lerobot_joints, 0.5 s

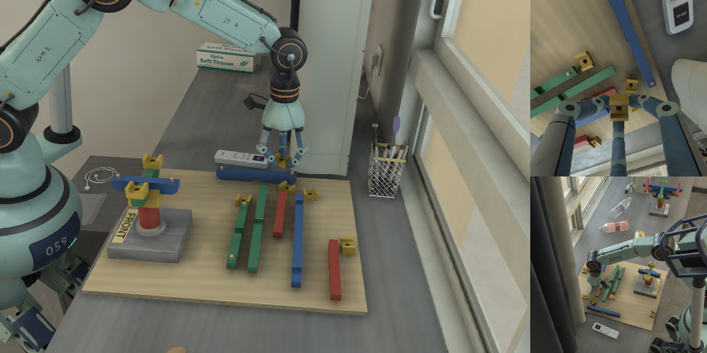R joints -30 28 82 -6 60 -19, 472 276 920, 1 1 -100, 62 78 2, 28, tips 0 -21 147, 20 12 147, -19 11 146. Torso joints 186. Base. Camera 801 -591 1466, -33 77 -54, 91 41 3
{"j1.pos": -30.1, "j2.pos": 27.7, "j3.pos": 82.2, "j4.pos": -6.2, "j5.pos": 60.0, "j6.pos": -18.7, "grip.pos": 20, "thumb_x.pos": 0.0, "thumb_y.pos": -21.5, "thumb_z.pos": 146.8, "index_x.pos": 19.5, "index_y.pos": 11.8, "index_z.pos": 146.6, "middle_x.pos": -18.6, "middle_y.pos": 10.7, "middle_z.pos": 146.1, "t1.pos": 186.1, "forward.pos": 0.0, "left.pos": 0.0, "turn_left.pos": 0.0}

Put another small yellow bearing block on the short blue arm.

{"j1.pos": -25.5, "j2.pos": 15.3, "j3.pos": 96.7, "j4.pos": -6.2, "j5.pos": 58.1, "j6.pos": -3.5, "grip.pos": 9, "thumb_x.pos": 0.0, "thumb_y.pos": -18.6, "thumb_z.pos": 146.3, "index_x.pos": 16.2, "index_y.pos": 9.7, "index_z.pos": 145.2, "middle_x.pos": -17.3, "middle_y.pos": 9.6, "middle_z.pos": 146.0, "t1.pos": 186.1, "forward.pos": 0.0, "left.pos": 0.0, "turn_left.pos": 0.0}
